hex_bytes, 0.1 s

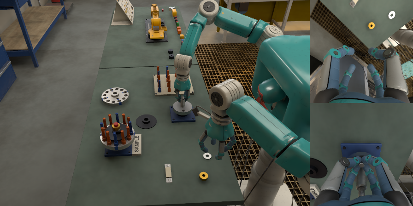R 120 818 1063, 1 100 -1, 74 -1 -67, 6, tips 0 -9 123, 10 0 123, 0 11 124, -10 0 124. L 178 631 561, -1 100 0, -5 0 100, 45, tips 0 29 123, 29 0 123, 0 -29 123, -29 0 123. Base. Camera 890, -1 62 78, 100 2 0

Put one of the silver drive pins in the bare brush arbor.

800800800800800800EA08007E280381D80080480081B8037E4800805800800800800800800A4A800800800800800800800800800800800800800800800
